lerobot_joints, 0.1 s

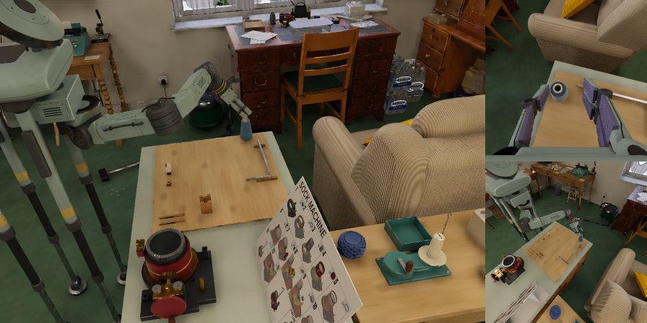R joints 38 107 -87 107 -104 70 62, 816 177 176, 57 13 -81, 24 -97 2, 60. Torso joints 611. Base. Camera 617 -1242 942, 10 80 -59, 98 -17 -5
{"j1.pos": 37.6, "j2.pos": 107.1, "j3.pos": -86.7, "j4.pos": 107.3, "j5.pos": -104.5, "j6.pos": 69.7, "j7.pos": 62.0, "grip.pos": 50, "t1.pos": 610.6, "forward.pos": 0.0, "left.pos": 0.0, "turn_left.pos": 0.0}

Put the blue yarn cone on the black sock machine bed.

{"j1.pos": 34.9, "j2.pos": 105.4, "j3.pos": -88.9, "j4.pos": 106.1, "j5.pos": -107.6, "j6.pos": 68.1, "j7.pos": 63.7, "grip.pos": 50, "t1.pos": 610.6, "forward.pos": 0.0, "left.pos": 0.0, "turn_left.pos": 0.0}
